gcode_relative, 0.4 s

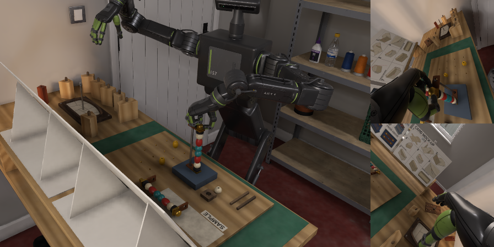R 417 -365 402, 0 0 -100, 100 0 0, 96, tips 15 -12 123, 21 106 124, 4 106 125, -13 107 122, -28 104 102. L 503 164 219, 1 1 -100, -33 94 0, 9, tips 19 -30 107, 18 -62 108, 6 -45 63, -10 -42 56, -22 -42 51. Base. Camera 1345 712 817, -70 -51 -50, -61 79 5

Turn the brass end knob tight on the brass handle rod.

T2 G91 G1 X-0.4 Y-0.6 Z-0.1 A0.1 B0.3 C-30.0 S0.0
